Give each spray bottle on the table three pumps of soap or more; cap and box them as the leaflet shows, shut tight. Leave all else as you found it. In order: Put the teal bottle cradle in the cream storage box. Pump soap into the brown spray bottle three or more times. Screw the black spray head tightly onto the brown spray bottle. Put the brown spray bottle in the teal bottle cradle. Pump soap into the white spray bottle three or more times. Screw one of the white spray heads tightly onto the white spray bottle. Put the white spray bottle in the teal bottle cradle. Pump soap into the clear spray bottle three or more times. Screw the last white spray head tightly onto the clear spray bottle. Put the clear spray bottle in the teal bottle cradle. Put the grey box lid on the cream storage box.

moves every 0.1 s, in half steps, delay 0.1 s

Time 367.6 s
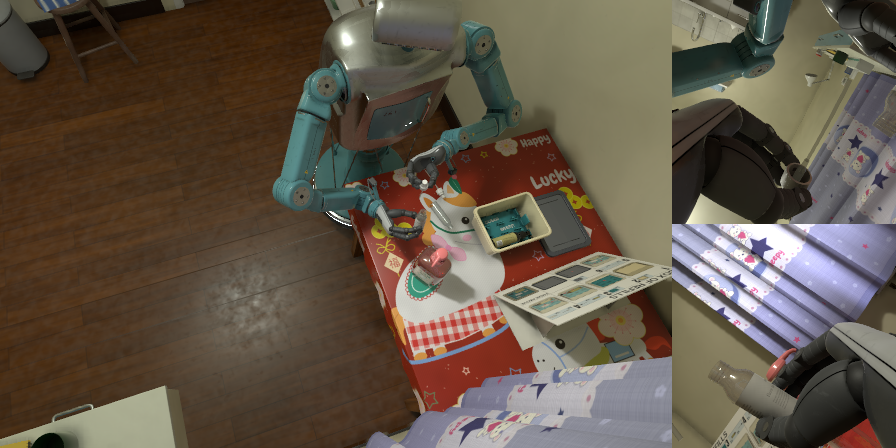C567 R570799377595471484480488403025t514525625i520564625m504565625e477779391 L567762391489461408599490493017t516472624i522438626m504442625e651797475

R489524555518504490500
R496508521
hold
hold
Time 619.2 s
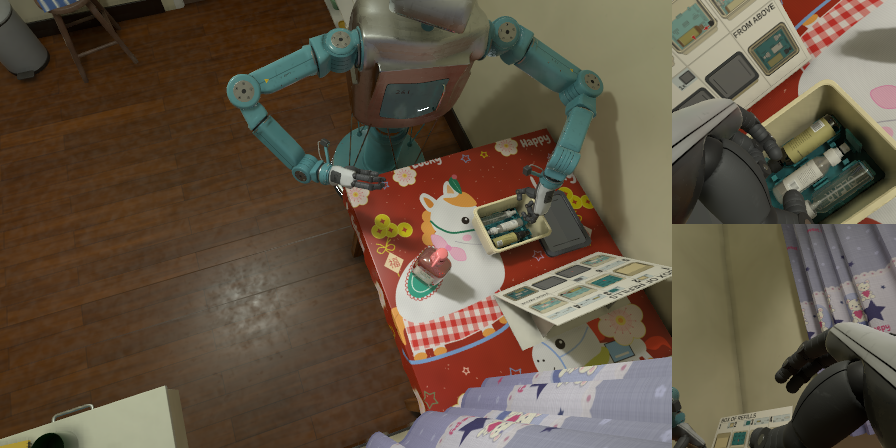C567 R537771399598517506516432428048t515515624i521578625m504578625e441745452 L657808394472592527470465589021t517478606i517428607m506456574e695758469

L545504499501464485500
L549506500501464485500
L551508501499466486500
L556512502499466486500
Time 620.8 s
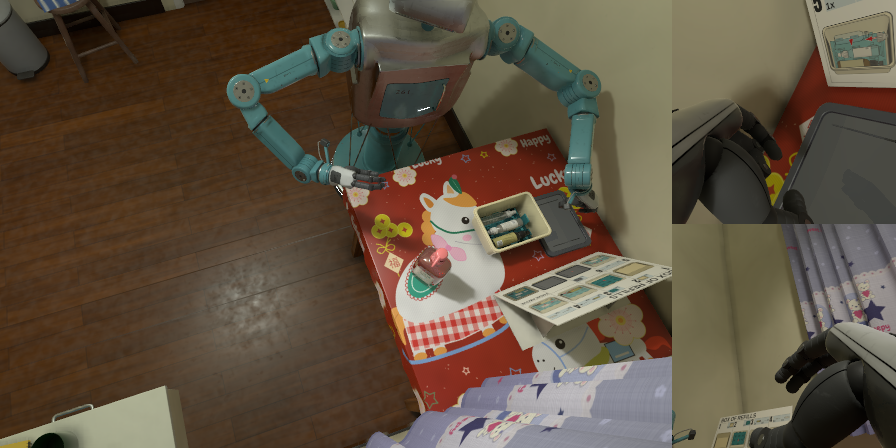C567 R537771399598517506516432428048t515515624i521578625m504578625e442745452 L710823399494600505401493514021t517478606i517428607m506456574e695761472

L555544517495466487500
L547548519495464487500
L536546517496468489500
L519528510498480492500
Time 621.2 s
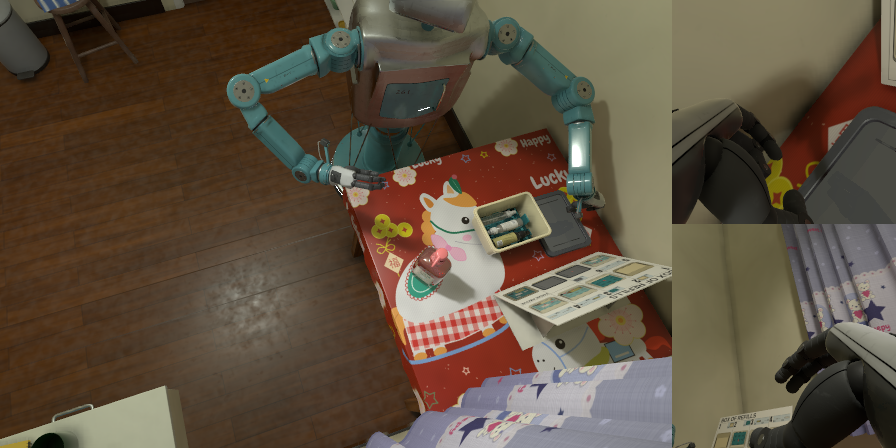C567 R537771399598517506516432428048t515515624i521578625m504578625e442745452 L722833402502600502401502488021t517478606i517428607m506456574e691765469

hold
L500500500
hold
hold
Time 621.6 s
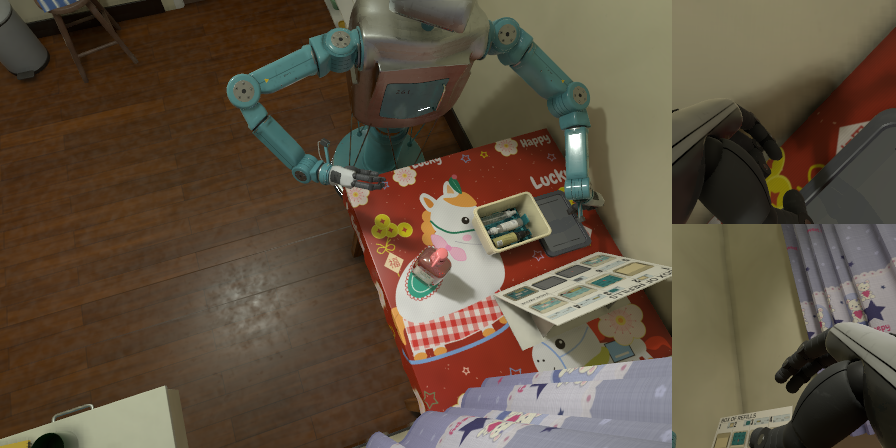C567 R537771399598517506516432428048t515515624i521578625m504578625e442745452 L725836404505600501402506479021t517478606i517428607m506456574e690767467

hold
L500530498
L501556496
L502558498
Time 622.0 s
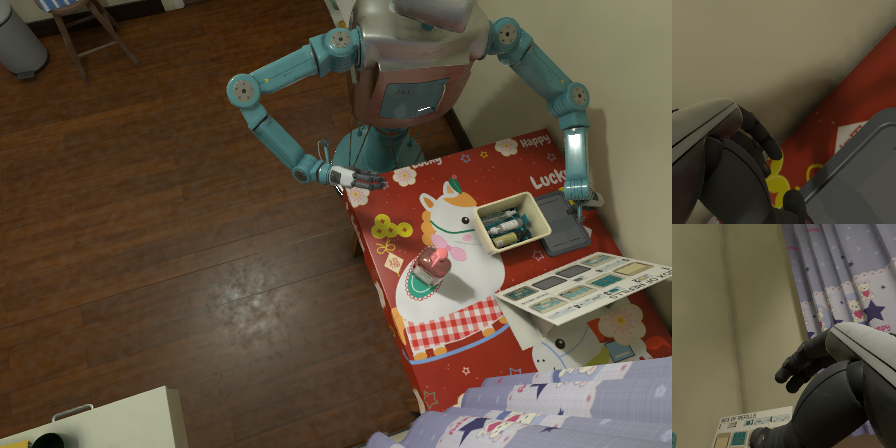C567 R537771399598517506516432428048t515515624i521578625m504578625e442745452 L725838403505600501402506480021t517478606i517428607m506456574e689768467

L502540500498498500500
L500520500
L500510502500500500500
Lt501500501
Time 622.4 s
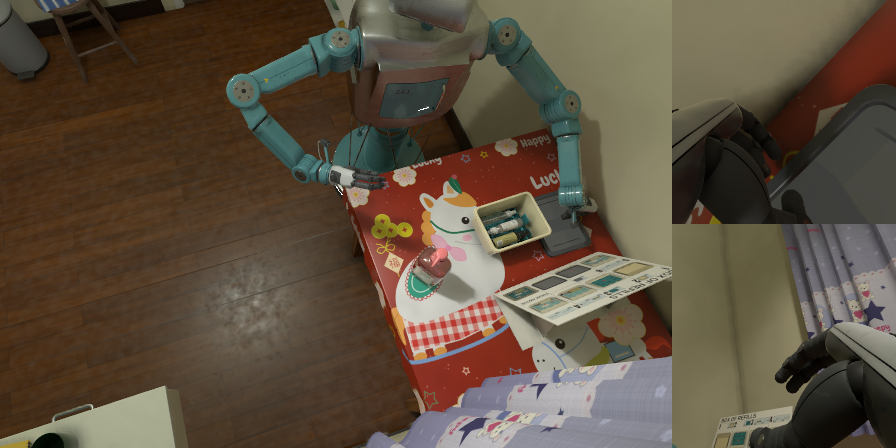C567 R537771399598517506516432428048t515515624i521578625m504578625e442745452 L725846403505600501402505479021t516478605i517428607m506456574e685772464

L500508502
hold
Lt501496501i500504500
hold
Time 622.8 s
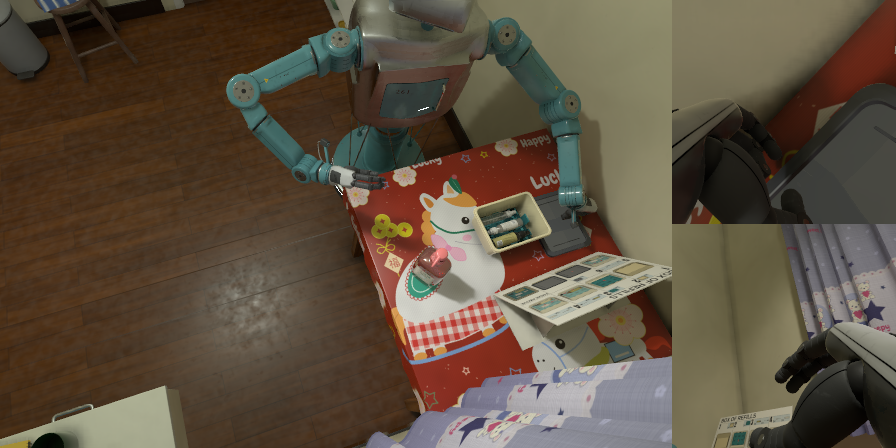C567 R537771399598517506516432428048t515515624i521578625m504578625e442745452 L725847403505600501402505479021t516478605i517428607m506456574e685772464

Li500504500
Li500504500
Lt501498501i500504500
Li500504500
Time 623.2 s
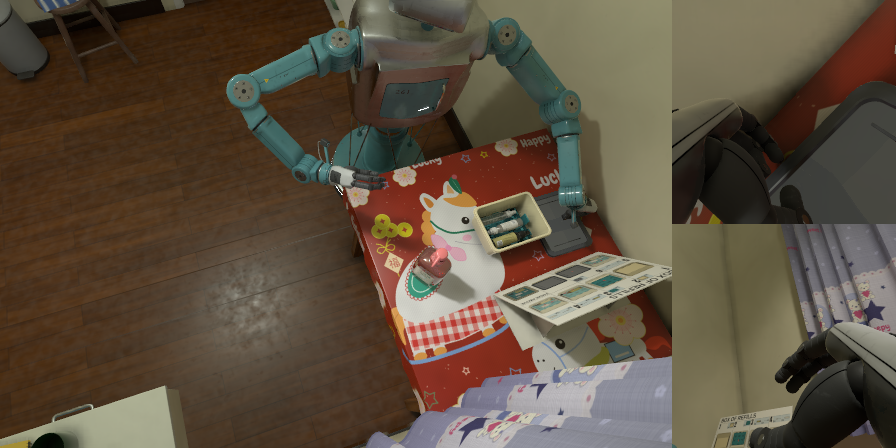C567 R537771399598517506516432428048t515515624i521578625m504578625e442745452 L725847403505600501402505479015t516474605i517432607m506456574e685772464

Lt501498501i500499500
Lt501497501
Lt501496501
Lt501496501
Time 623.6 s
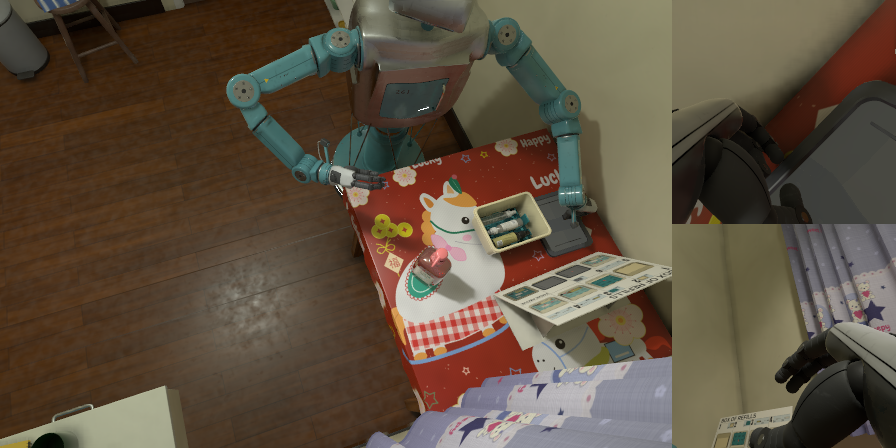C567 R537771399598517506516432428048t515515624i521578625m504578625e442745452 L725847403505600501402505479014t516473605i517432608m506456574e685772464

hold
hold
hold
Lt501498501
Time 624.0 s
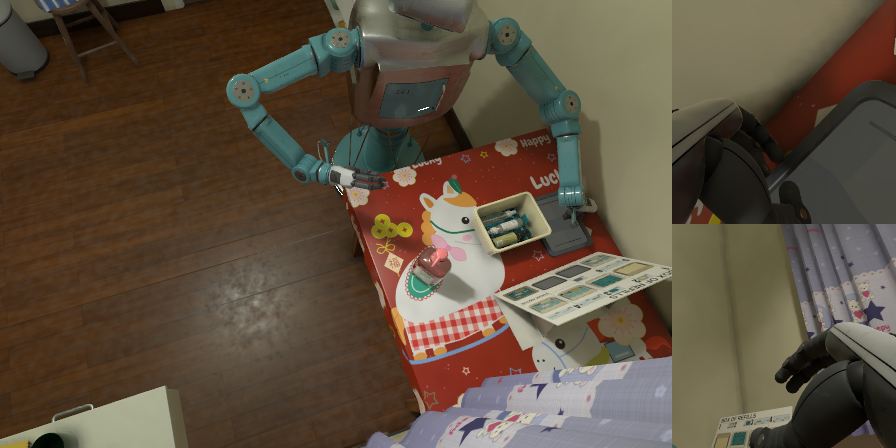C567 R537771399598517506516432428048t515515624i521578625m504578625e442745452 L725847403505600501402505479012t517470605i517432608m506456574e685772464

hold
Lt501503501
Lt501496499i501507498m500500499
Lt502489496i503513494m500500497
